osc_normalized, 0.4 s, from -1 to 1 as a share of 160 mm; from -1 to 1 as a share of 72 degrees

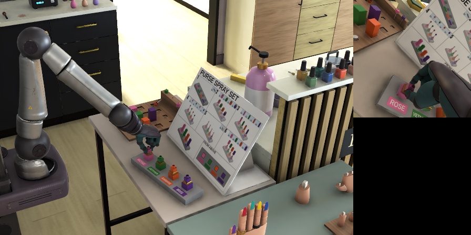R 453 -66 68, 4 1 -100, 97 22 4, 1, tips 16 37 123, 15 62 125, 7 45 63, -11 43 56, -22 42 51. Base. Camera -84 -1344 1033, 39 76 -51, 89 -45 1

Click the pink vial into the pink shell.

[0.001, -0.003, 0.051, 0.000, 0.000, 0.000, 0.79, -0.019, -0.220, 0.083, -0.034, 0.222, 0.085, 0.000, 0.000, 0.006, 0.001, -0.004, 0.007, -0.001, -0.003, 0.006, 0.000, 0.000, 0.000]
